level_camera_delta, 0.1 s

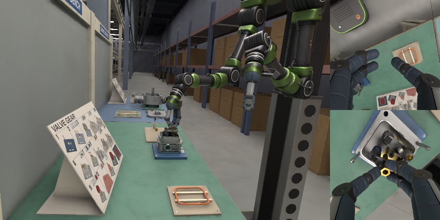R 54 285 1059, 0 100 0, 63 0 77, 6, tips 0 -14 145, 12 9 147, -12 9 147. L 303 118 758, 0 100 0, -39 0 -92, 20, tips 0 19 145, 12 -18 146, -12 -18 147. Base. Camera 437, 1 19 98, 100 -6 0

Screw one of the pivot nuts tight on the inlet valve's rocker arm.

R500500500500500500508t500495500i500505500m500505500 L500500500500500500499t500500500i500500500m500500500 B500500500
